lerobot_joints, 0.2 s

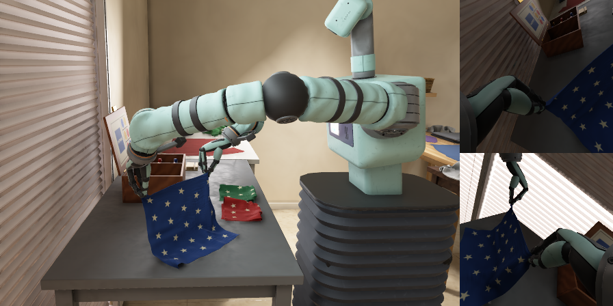R joints 80 42 -74 120 59 -97 131, 492 -2 169, 17 22 -96, 98 2 18, 0, tips 13 38 104, 19 43 106, 3 35 104. L joints 98 48 -101 59 -55 53 132, 651 158 169, -15 -8 -99, -67 74 4, 0, tips 12 -37 104, 18 -40 105, 4 -34 103. Torso joints 216. Base. Camera 520 1014 478, -9 -97 -24, -100 8 3
{"right_j1.pos": 80.3, "right_j2.pos": 41.6, "right_j3.pos": -74.3, "right_j4.pos": 120.0, "right_j5.pos": 58.8, "right_j6.pos": -97.1, "right_j7.pos": 130.8, "right_grip.pos": 0, "right_thumb_x.pos": 12.9, "right_thumb_y.pos": 37.5, "right_thumb_z.pos": 104.1, "right_index_x.pos": 18.6, "right_index_y.pos": 42.7, "right_index_z.pos": 105.7, "right_middle_x.pos": 3.0, "right_middle_y.pos": 35.5, "right_middle_z.pos": 104.1, "left_j1.pos": 98.4, "left_j2.pos": 48.3, "left_j3.pos": -101.1, "left_j4.pos": 58.6, "left_j5.pos": -54.7, "left_j6.pos": 52.6, "left_j7.pos": 132.0, "left_grip.pos": 0, "left_thumb_x.pos": 12.0, "left_thumb_y.pos": -36.6, "left_thumb_z.pos": 104.5, "left_index_x.pos": 18.0, "left_index_y.pos": -40.4, "left_index_z.pos": 104.9, "left_middle_x.pos": 3.6, "left_middle_y.pos": -34.4, "left_middle_z.pos": 103.2, "t1.pos": 215.6, "forward.pos": 0.0, "left.pos": 0.0, "turn_left.pos": 0.0}

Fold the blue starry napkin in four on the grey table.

{"right_j1.pos": 78.6, "right_j2.pos": 41.9, "right_j3.pos": -75.1, "right_j4.pos": 119.0, "right_j5.pos": 55.5, "right_j6.pos": -95.1, "right_j7.pos": 129.4, "right_grip.pos": 0, "right_thumb_x.pos": 14.9, "right_thumb_y.pos": 55.2, "right_thumb_z.pos": 95.8, "right_index_x.pos": 16.3, "right_index_y.pos": 27.9, "right_index_z.pos": 98.8, "right_middle_x.pos": 4.3, "right_middle_y.pos": 31.7, "right_middle_z.pos": 101.4, "left_j1.pos": 97.4, "left_j2.pos": 46.2, "left_j3.pos": -101.2, "left_j4.pos": 56.9, "left_j5.pos": -55.2, "left_j6.pos": 50.6, "left_j7.pos": 132.2, "left_grip.pos": 0, "left_thumb_x.pos": 14.6, "left_thumb_y.pos": -57.0, "left_thumb_z.pos": 95.1, "left_index_x.pos": 15.8, "left_index_y.pos": -25.8, "left_index_z.pos": 98.1, "left_middle_x.pos": 4.2, "left_middle_y.pos": -31.8, "left_middle_z.pos": 101.9, "t1.pos": 215.6, "forward.pos": -0.1, "left.pos": -0.1, "turn_left.pos": 0.0}
